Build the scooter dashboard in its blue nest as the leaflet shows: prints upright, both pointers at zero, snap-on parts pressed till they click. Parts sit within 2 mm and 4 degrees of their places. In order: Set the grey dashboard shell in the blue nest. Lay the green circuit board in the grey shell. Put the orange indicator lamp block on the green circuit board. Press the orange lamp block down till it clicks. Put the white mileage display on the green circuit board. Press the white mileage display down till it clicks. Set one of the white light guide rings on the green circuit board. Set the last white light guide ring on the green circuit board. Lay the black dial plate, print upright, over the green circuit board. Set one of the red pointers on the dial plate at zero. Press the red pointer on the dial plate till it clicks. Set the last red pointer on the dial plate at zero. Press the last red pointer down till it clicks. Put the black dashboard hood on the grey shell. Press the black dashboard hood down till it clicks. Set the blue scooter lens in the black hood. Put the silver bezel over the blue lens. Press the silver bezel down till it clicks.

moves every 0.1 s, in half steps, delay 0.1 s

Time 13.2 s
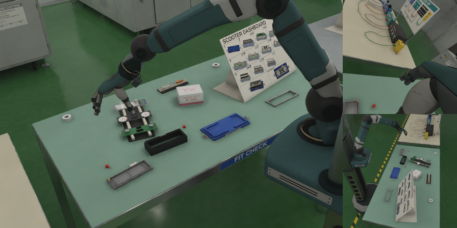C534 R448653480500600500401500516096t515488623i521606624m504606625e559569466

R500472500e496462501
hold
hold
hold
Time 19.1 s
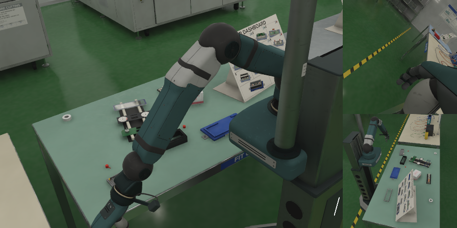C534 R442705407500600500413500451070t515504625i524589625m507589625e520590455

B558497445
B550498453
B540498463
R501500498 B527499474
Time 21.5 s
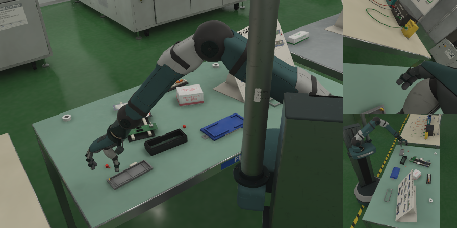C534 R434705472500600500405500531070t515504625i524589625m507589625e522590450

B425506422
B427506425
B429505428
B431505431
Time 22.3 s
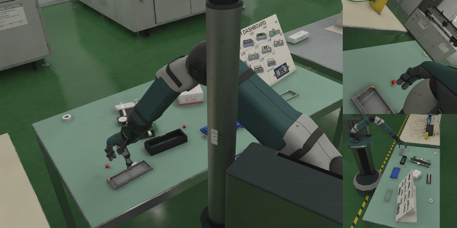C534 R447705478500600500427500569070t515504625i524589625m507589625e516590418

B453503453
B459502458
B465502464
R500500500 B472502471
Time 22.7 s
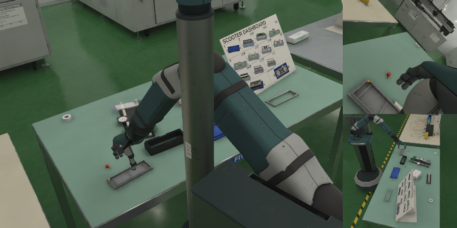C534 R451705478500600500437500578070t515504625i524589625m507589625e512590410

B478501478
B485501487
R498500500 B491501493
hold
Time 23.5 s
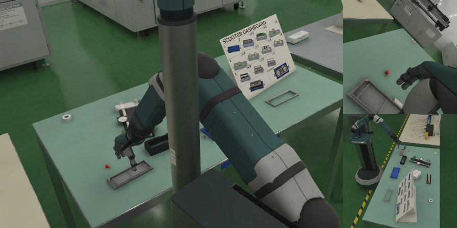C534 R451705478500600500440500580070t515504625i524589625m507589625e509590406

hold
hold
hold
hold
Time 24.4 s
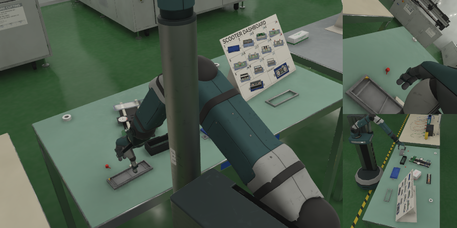C534 R451709479500600500441500581070t515504625i524589625m507589625e508594409

hold
hold
hold
R500514498500498500500
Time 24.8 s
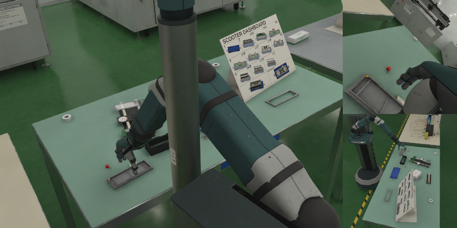C534 R451710480500600500441500581070t515504625i524589625m507589625e508594409

R499528496
R500534498502498500500
R500532498
R500526500500500500500
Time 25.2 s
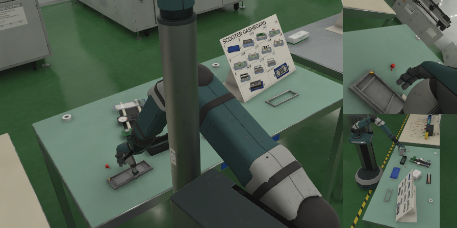C534 R451716479501600501440500580070t515504625i524589625m507589625e507597410

R500522500
hold
hold
hold
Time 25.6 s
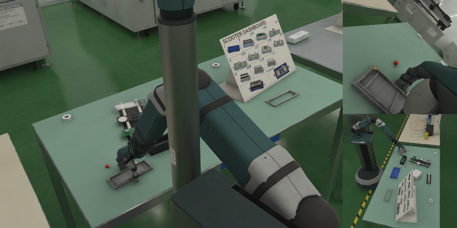C534 R451719479500600500440500580070t515504625i524589625m507589625e506600411

Rt500510500i500489500m500490500
Rt500504500i500498500m500498500
Rt500508500i500497500m500496500
Rt500508500i500497500m500496500
hold
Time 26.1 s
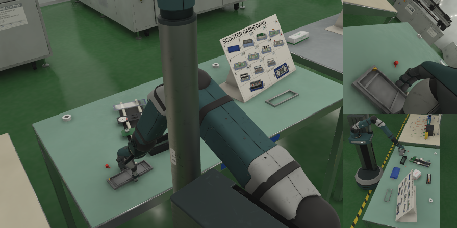C534 R451719479500600500440500580058t515511625i524585626m507585625e506600411

hold
Rt500507499i500496499m500495499
hold
R500494500i500496500
R500480500
R493460496500498500500
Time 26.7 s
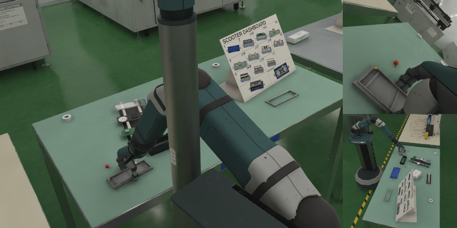C534 R451719479501600500440500580053t515513624i524582625m507582625e506599411

R480442486500496500500
R463442476500492500500
R447450467500488500500
R440464463500488500500
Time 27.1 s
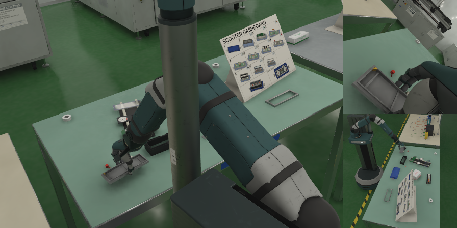C534 R446708476501600501437500577053t515513624i524582626m507582625e505593406

R442472464500488500500
R452480470500490500500
R462484476
R475490483500496500500
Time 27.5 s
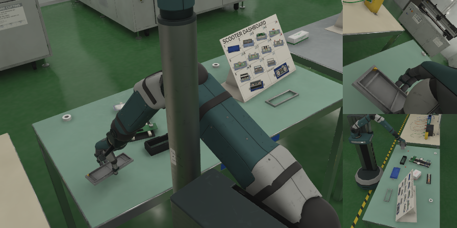C534 R435703469501600501431500572053t515513624i524582626m507582625e502592402

hold
hold
hold
B502500500
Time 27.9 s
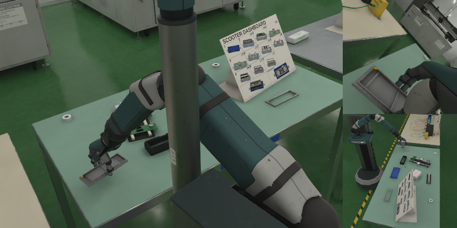C534 R433702468501600501430500571053t515513624i524582626m507582625e502591401

Rt501508500 B509500499
R500500500 B519500497
B529500493
B538499490
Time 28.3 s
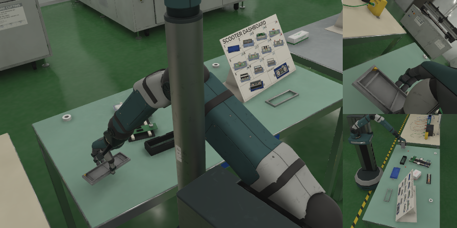C534 R438702472501600501430500571053t515514625i524582626m507582625e507591406

B546499489
B554499490
B561499490
B566499489
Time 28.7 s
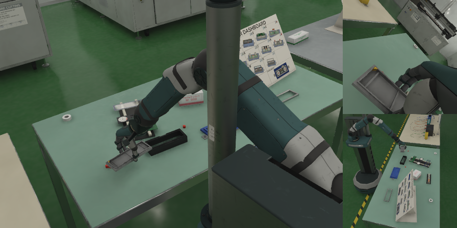C534 R456702486501600501432500573053t516514625i524582626m507582625e520591416

B569499489
B571499489
B572499489
B571499490
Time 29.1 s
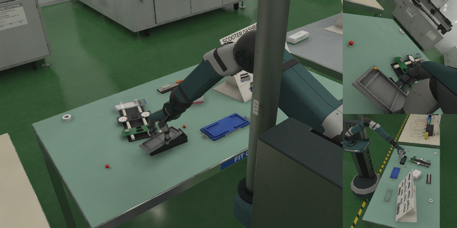C534 R487702510501600501435500576053t516514625i524582626m507582625e551591439

B569499490
B565499491
B560499491
B553499492
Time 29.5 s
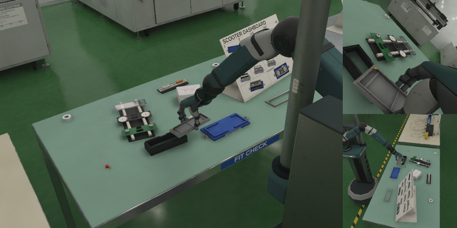C534 R513702529501600501437500578053t516514625i524582626m507582625e575591456

B545500494
B536500496
B527500496
B517500497
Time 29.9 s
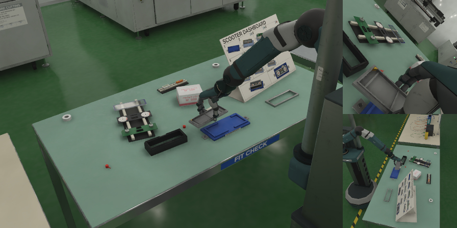C534 R527702538501600501438500578053t516514625i524582626m507582625e587591464

B508500499
hold
hold
hold
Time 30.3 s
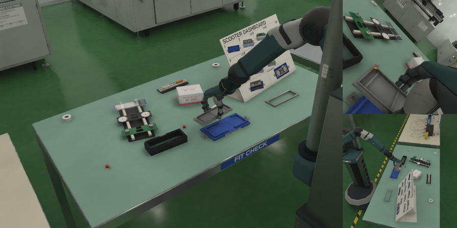C534 R530702540501600501438500579053t516514625i524582626m507582625e592591466

hold
hold
hold
R519502502500504500500
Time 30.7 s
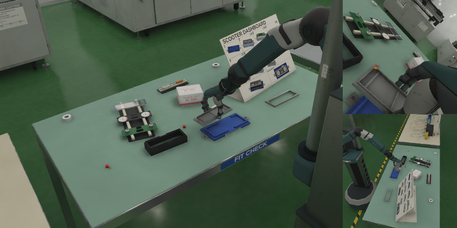C534 R531702540501600501438500579053t516514625i524582626m507582625e592591466

R538506505498508500500
R555512506498510500500
R559518507498510500500
R546530505498508500500
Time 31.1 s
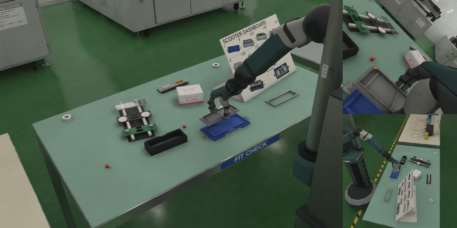C534 R539704541500600500443500582053t516514625i524582626m507582625e594590467

R528538504
R511538502500502498500
R504530501
R502516500
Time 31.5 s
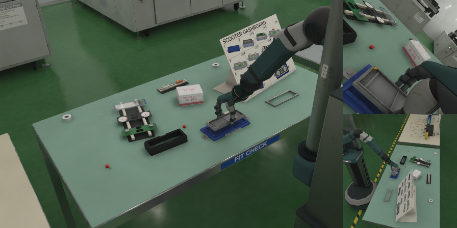C534 R543712542501600499445501584053t516514625i524582626m507582625e595594470

R502506500
hold
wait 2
R500508500502500501500
R500518500
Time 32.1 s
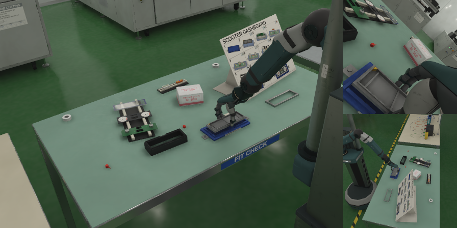C534 R544713542501600499445501584053t516514625i524582626m507582625e595595471

R500520500
R500516500
hold
hold
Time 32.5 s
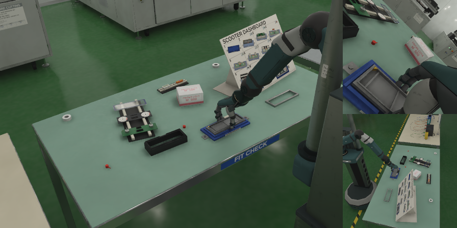C534 R544716542500600500445500584053t516513625i524582626m507581625e594597472

hold
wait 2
R500500500t500504500i500498500m500498500
Rt501500500i500499500m500499500
Rt500498500i500502500m500502500
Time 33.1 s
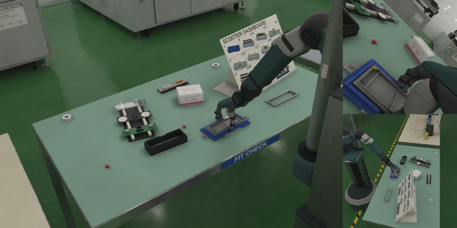C534 R544717542500600500445500584053t515513625i524582626m507582625e594597472

Rt500496500i500505500m500504500
Rt500492500i500508500m500508500
Rm500505500
Rt500496500i500502500
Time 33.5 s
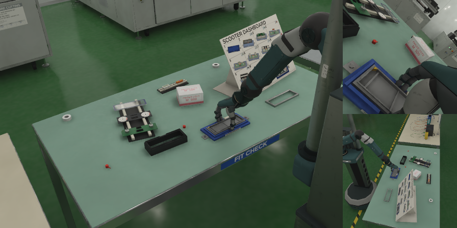C534 R544717542500600500445500584065t516507625i524588626m507587625e594597472

hold
R502492500
R502478500t500500499
R500464500
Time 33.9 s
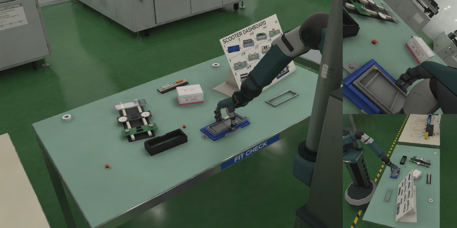C534 R544716542500600500445500584068t516505625i524589626m507588625e594595471

R500452498
R500450498
R500456500
R500472500
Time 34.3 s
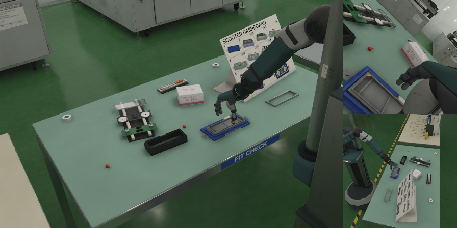C534 R544706542500600500445500584068t516505624i524588626m507588625e596589468

hold
hold
hold
B498500499
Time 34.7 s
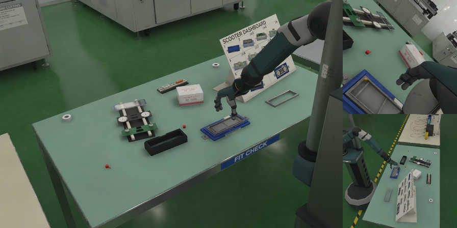C534 R544704542500600500445500584068t516505624i524588626m507588625e597589468

B493500496
B485500493
B476500489
B468500486
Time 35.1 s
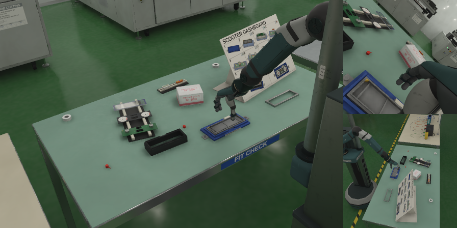C534 R542704540500600500447500585068t516505624i524588626m507588625e593589465

B461501482
B454501479
R502498500 B447501477
B441501476
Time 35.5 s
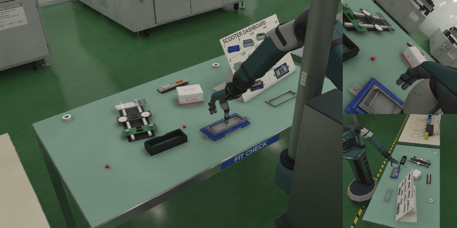C534 R534704535500600500452500588068t516505624i524588626m507588625e581589457

B436502472
B432502470
B429502469
B427502469
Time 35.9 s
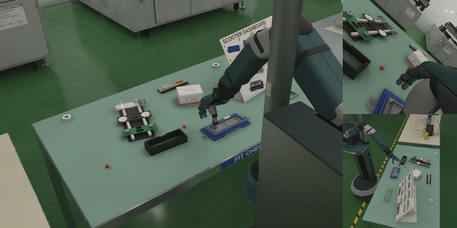C534 R522704528500600500459500591068t516505624i524588626m507588625e562588446

R500500500 B426502467
B425502467
B426502467
B428502468
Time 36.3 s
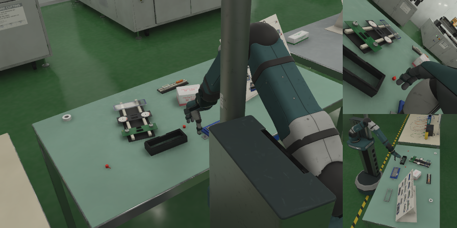C534 R508704521500600500468500595068t516505624i524588626m507588625e540588436

B431502469
B434502471
B438502473
B443502476
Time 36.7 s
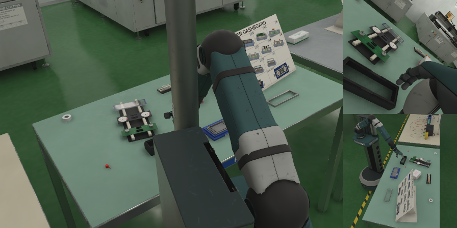C534 R496704517500600500476500597068t516505624i524588626m507588625e525588430

B450501479
B456501482
R500500500 B464501484
B471501487
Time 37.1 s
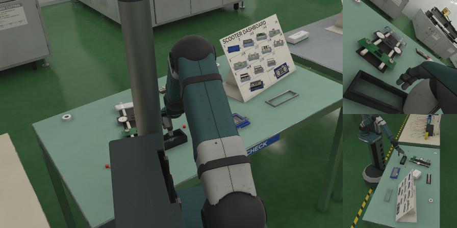C534 R486704514500600500482500598068t516505624i524588626m507588625e506588425

R500500500 B480501492
B487500496
hold
hold
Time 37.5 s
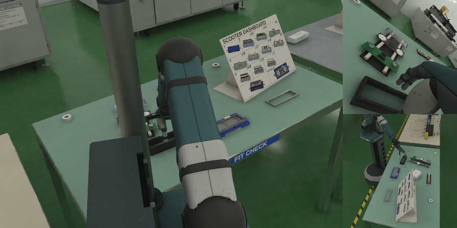C534 R482704513500600500484500599068t516505624i524588626m507588625e501589424

hold
hold
hold
R485498514500498500500t500504500i500499500m500498500 B500500500
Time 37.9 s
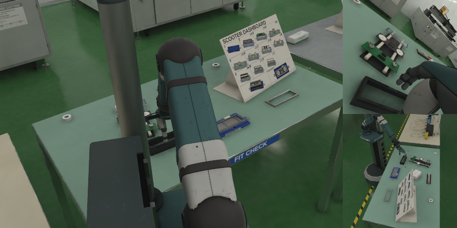C534 R482704513500600500484500599068t516505624i524588626m507588625e501589424

R470494532500496500500t500506500i500496500m500495500
R454492548502494500500
R442490559502492500500i500496500m500496500
R431490566502490500500i500501500m500499500
